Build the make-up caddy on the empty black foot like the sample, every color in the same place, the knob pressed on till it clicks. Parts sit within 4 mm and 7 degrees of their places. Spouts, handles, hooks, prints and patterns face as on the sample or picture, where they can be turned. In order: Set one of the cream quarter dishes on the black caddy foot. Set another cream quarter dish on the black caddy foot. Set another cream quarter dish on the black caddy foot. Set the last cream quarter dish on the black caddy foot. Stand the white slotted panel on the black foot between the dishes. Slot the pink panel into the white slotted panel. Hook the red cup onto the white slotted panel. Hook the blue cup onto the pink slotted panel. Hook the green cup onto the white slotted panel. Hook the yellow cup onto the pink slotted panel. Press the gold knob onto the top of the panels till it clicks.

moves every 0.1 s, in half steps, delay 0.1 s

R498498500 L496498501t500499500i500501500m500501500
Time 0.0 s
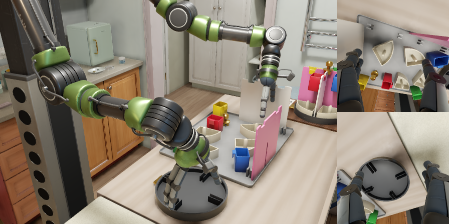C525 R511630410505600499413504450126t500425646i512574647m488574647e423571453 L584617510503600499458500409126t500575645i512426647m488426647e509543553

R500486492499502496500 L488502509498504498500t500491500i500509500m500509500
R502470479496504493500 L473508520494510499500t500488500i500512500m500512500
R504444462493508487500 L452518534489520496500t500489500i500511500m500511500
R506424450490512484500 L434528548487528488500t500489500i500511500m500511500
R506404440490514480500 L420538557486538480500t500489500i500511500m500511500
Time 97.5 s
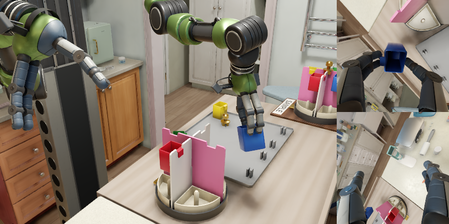C525 R455546362536573441410544499126t500425646i512574647m488574647e398571455 L548595429515592465486537592047t500532645i512468647m488468647e497537508

L469464457486430519500
L467466460486430521500
L466468462486430521500
L464470466486430521500
L463472471486430523500
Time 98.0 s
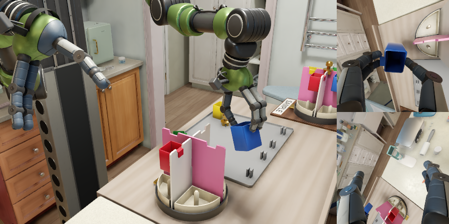C525 R455546362536573441410544499126t500425646i512574647m488574647e398571455 L543589420520591465445540573047t500532645i512468647m488468647e498529503

L464474473487430525500
L465478477487430527500
L463480481489432527500
L462484485492432528500
L461486490492432528500
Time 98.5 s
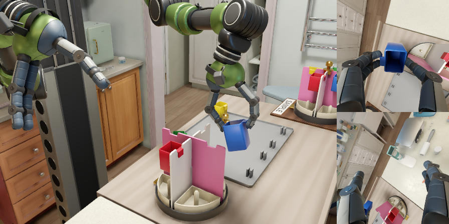C525 R455546362536573441410544499126t500425646i512574647m488574647e398571455 L535584414521592468410531530047t500532645i512468647m488468647e497529503

L462490494494432530500
L463496499496432531500
L462500504499434533500
L463506510501434535500
L464512516505434534500
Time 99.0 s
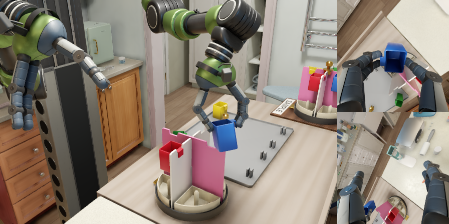C525 R455546362536573441410544499126t500425646i512574647m488574647e398571455 L527583412515595474402511484047t500532645i512468647m488468647e495535506

L468518523509434535500
L471526528513434532500
L474536532519436531500
L478544533521436524500
L484550530526438515500
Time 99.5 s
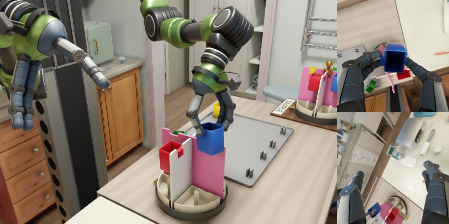C525 R455546362536573441410544499126t500425646i512574647m488574647e398571455 L521589417503599487419494442047t500532645i512468647m488468647e493543510

L488550523524448507500
L493548516520460500500
L496536509512476498500
L497522507505486497500
hold
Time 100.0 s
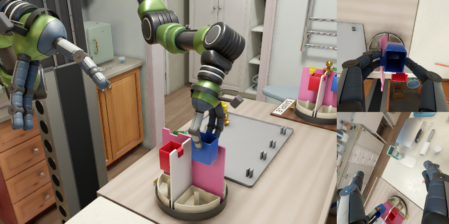C525 R455546362536573441410544499126t500425646i512574647m488574647e398571455 L519598420500600501440501420047t500532645i512468647m488468647e490545511

hold
hold
hold
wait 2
L504500509496502503500
L509502514491504508500
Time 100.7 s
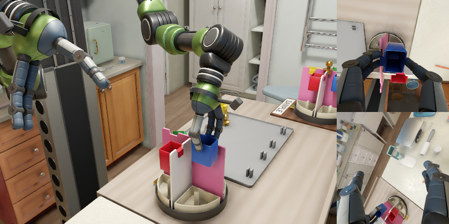C525 R455546362536573441410544499126t500425646i512574647m488574647e398571455 L519599420501600501442502419047t500532645i512468647m488468647e490546511

L512504518490502510500
L511506516489502508500
L507508513493500506500
L504512507495500503500
L501516506
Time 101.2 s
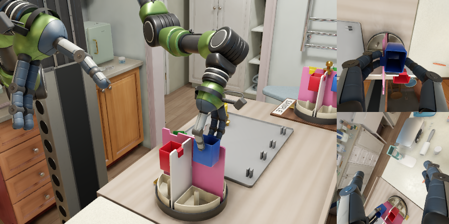C525 R456546362536573441410544499126t500425646i512574647m488574647e398571455 L521601422496600496441494420047t500532645i512468647m488468647e491548515

L499518504
L499520504500500500500
L499522504
L499524504504500497500
L499522504
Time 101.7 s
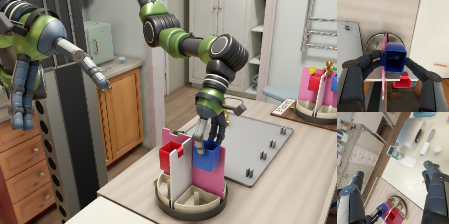C525 R455546362536573441410544499126t500425646i512574647m488574647e398571455 L521605422495600495441493420047t500532645i512468647m488468647e491549515

L498518502505500495500
L498514502
hold
hold
hold
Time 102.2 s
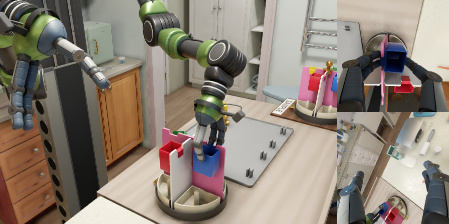C525 R455546362536573441410544499126t500425646i512574647m488574647e398571455 L521608422498600498441497420047t500532645i512468647m488468647e491548514

hold
L501502504t500492498i500507499m500507499
Lt500499500i500500501m500500501
L499500504500500500500t500501500i500498500m500498500
L499500504t500502500i500497500m500497500
Lt500503500i500496500m500496500
Lt500508500i500493500m500493500
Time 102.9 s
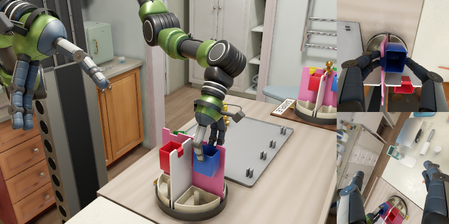C525 R455546362536573441410544499126t500425646i512574647m488574647e398571455 L521608422498600498441497420052t500534645i512465647m488466647e491548514

hold
hold
hold
hold
hold
hold
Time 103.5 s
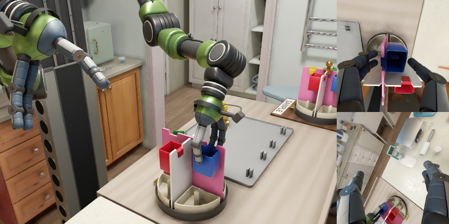C525 R455546362536573441410544499126t500425646i512574647m488574647e398571455 L521609422498600498441497420066t500542645i512459647m488459647e491548514

L501476504
L499456506500502498500
L497440525494512491500
L492436551488524482500
L485444585482538471500
L481456614480546463500
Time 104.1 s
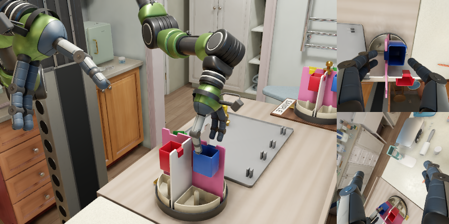C525 R456546362536573441410544499126t500425646i512574647m488574647e398571455 L521602424500600497438497422066t500542645i512459647m488459647e489552517

L475474636482550463500
L473490646484552464500
L471510647490548471500
L470530643495544476500
L471548637501540484500
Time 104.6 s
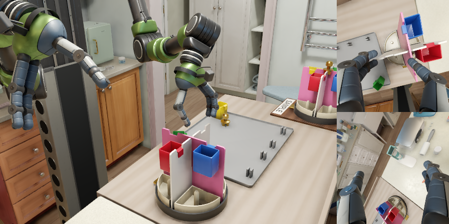C525 R455546362536573441410544499126t500425646i512574647m488574647e398571455 L517596449521595479415507447066t500542645i512459647m488459647e478570541

L472564630506536489500
L473574626511534492500
L474582622515532493500
L475586617516534490500
L475588615520534490500
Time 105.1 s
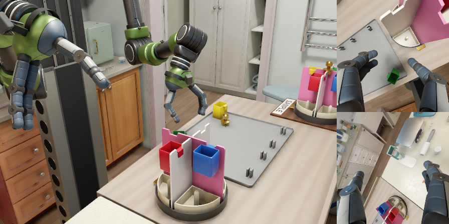C525 R456546362536573441410544499126t500425646i512574647m488574647e398571455 L511608475524594476406517471066t500542645i512459647m488459647e467577561

L476586609520534490500
L476584601521532492500
L479572586517526494500
L483560567514522497500
L489538543
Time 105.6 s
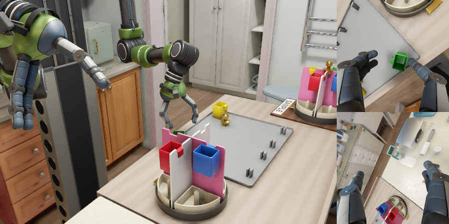C525 R455546362536573441410544499126t500425646i512574647m488574647e398571455 L507625496525595483403525495066t500542645i512459647m488459647e458579575

hold
hold
hold
hold
L498516500
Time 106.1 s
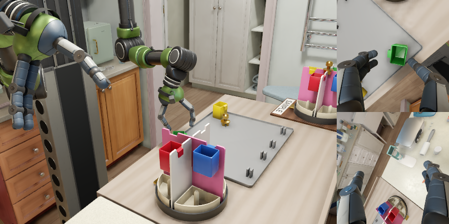C525 R456546362536573441410544499126t500425646i512574647m488574647e398571455 L505630501525596484403526502066t500542645i512459647m488459647e456579577

L498532500
L498550500
L498556500
L498554500
L498544502
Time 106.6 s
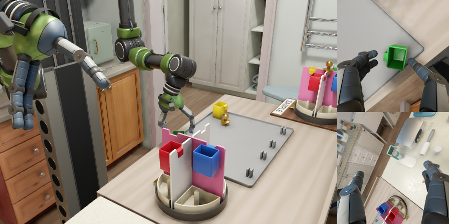C525 R456546362536573441410544499126t500425646i512574647m488574647e398571455 L505638500525596485403525502066t500542645i512459647m488459647e456579577

L498528502
hold
L498506502
hold
hold
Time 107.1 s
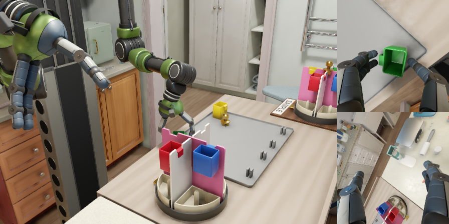C525 R456546362536573441410544499126t500425646i512574647m488574647e398571455 L505643500525596485403525502066t500542645i512459647m488459647e456579577

hold
Lt500495500i500505500m500505500
hold
Lt500495500
Lt500495500i500505500m500505500
Lt500495500i500505500m500505500
Lt500495500i500505500m500505500
Lt500501500i500501500m500501500
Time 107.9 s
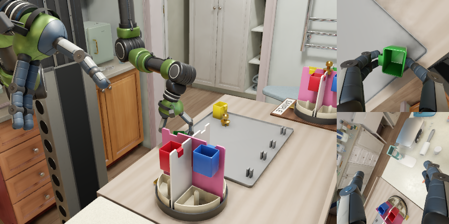C525 R456546362536573441410544499126t500425646i512574647m488574647e398571455 L505643500525596485403525502052t500535645i512465647m488466647e456579577

Lt500494499i500504499m500504499
Lt500488497i500509498m500509498
Lt500483496i500512497m500512497
L500486502
L500466502t500484497i500513498m500512498
L500454502499508496500i500512498
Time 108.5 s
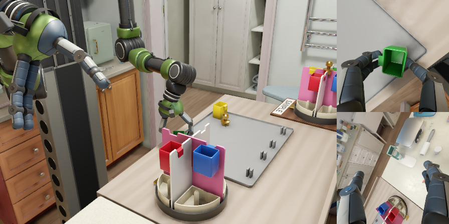C525 R456546362536573441410544499126t500425646i512574647m488574647e398571455 L505643500525596485403525502049t500534645i512467646m488467646e456579577

L498456502498524490500
L500468502497542484500
L502476502498558478500
L506482499499566474500
L507484496503568473500
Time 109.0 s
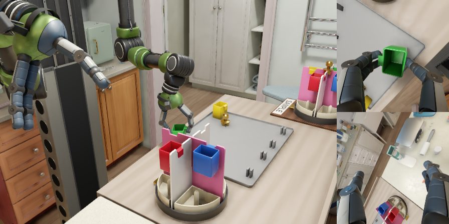C525 R456546362536573441410544499126t500425646i512574647m488574647e398571455 L505635500528593478407532519049t500533645i512467646m488467646e455579579

L511484494505570473500
L512482491508570472500
L518480486508570472500
L519478484510570471500
L523474481513570473500
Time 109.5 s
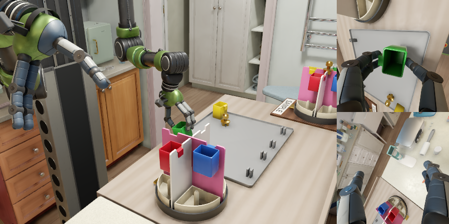C525 R456546362536573441410544499126t500425646i512574647m488574647e398571455 L508632498532588466435547560049t500533645i512467646m488467646e455579579

L526470478515570472500
L529464474515570474500
L532458469517570476500
L535452464518570478500
L537446460520570478500
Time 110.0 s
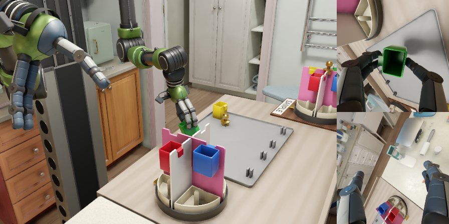C525 R456546362536573441410544499126t500425646i512574647m488574647e398571455 L513626493530586459480548586049t500533645i512467646m488467646e457579575

L538438455520570479500
L537428452521570481500
L538418445521570483500
L535408440523570483500
L531398434527570484500
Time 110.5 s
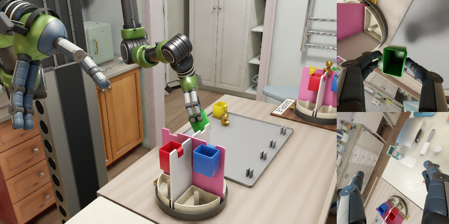C525 R456546362536573441410544499126t500425646i512574647m488574647e398571455 L521613483521589459529535589049t500533645i512467646m488467646e463578564

L527392431529568482500
L522388428533566481500
L516390427535564481500
L510396429539562480500
L506406431541560479500
